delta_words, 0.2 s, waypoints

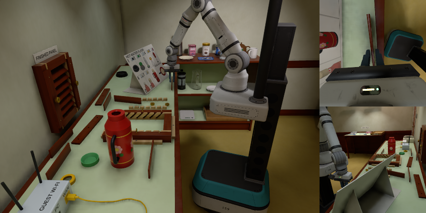R 74 559 1558, 0 100 0, 100 0 -6, 15. Base. Camera 1401, -1 44 90, 100 3 0

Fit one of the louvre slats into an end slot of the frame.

R up 1 cw 1 close 15
